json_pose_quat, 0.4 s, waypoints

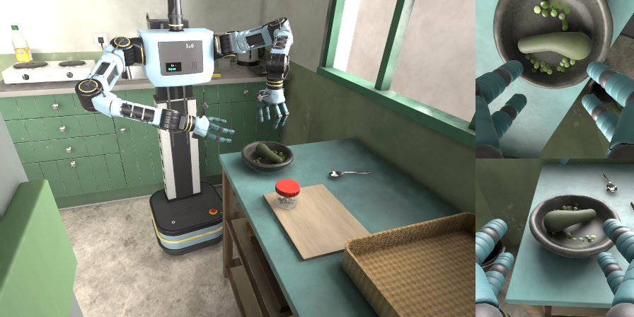R 473 66 156, 8 94 -32, 100 -8 0, 88, tips 19 -52 132, 19 52 131, -19 53 131, -19 -52 131. L 530 237 194, -1 1 -100, -96 -27 1, 58, tips 19 37 131, 19 -37 131, -19 -37 131, -19 37 131. Base. Camera 1442 -325 633, -79 36 -50, 41 91 2
{"right": {"position": [0.473, 0.066, 0.156], "rotation": [0.394, -0.598, -0.550, -0.429], "gripper": 0.088, "thumb": [0.019, -0.052, 0.132], "index": [0.019, 0.052, 0.131], "middle": [-0.019, 0.053, 0.131], "ring": [-0.019, -0.052, 0.131]}, "left": {"position": [0.530, 0.237, 0.194], "rotation": [0.002, -0.797, 0.604, 0.009], "gripper": 0.058, "thumb": [0.019, 0.037, 0.131], "index": [0.019, -0.037, 0.131], "middle": [-0.019, -0.037, 0.131], "ring": [-0.019, 0.037, 0.131]}, "base": [0.000, 0.000, 0.000]}

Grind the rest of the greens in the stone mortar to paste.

{"right": {"thumb": [0.019, -0.051, 0.132]}, "left": {"position": [0.529, 0.235, 0.182], "rotation": [0.003, -0.976, 0.218, 0.023]}}
